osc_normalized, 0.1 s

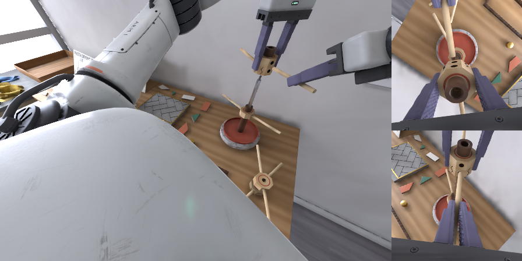R 532 169 376, 27 66 -71, 93 -38 0, 9. L 581 290 365, 0 0 -100, -93 37 0, 57. Base. Head 53 49. Camera 117 62 557, 40 53 -75, 80 -61 0

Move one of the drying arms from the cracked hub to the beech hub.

[0.004, 0.007, 0.018, 0.000, 0.000, 0.000, 1.00, 0.000, 0.000, 0.000, 0.000, 0.000, 0.000, 0.26, 0.000, 0.000, 0.000, 0.000, 0.000]
